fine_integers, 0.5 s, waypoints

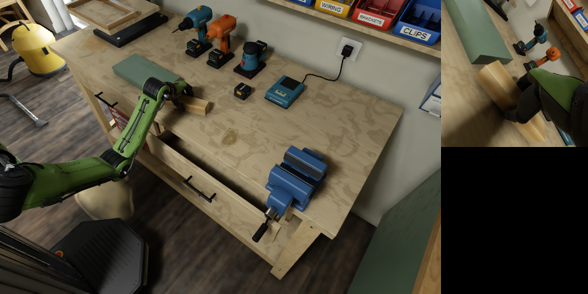R 686 -86 904, 27 -18 -95, 86 49 15, 39, tips 16 18 124, 22 73 125, 4 71 125, -12 70 122. Camera 163 -702 1651, 47 38 -80, 63 -78 -1
68593,-8571,90394,14402,24145,-303,3933,1601,1787,12442,2162,7324,12516,380,7116,12501,-1230,6957,12167

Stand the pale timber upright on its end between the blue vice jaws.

67896,-8505,94779,14384,24134,-271,2457,1949,6376,10614,2048,4557,11617,423,5670,12013,-1185,6387,12025
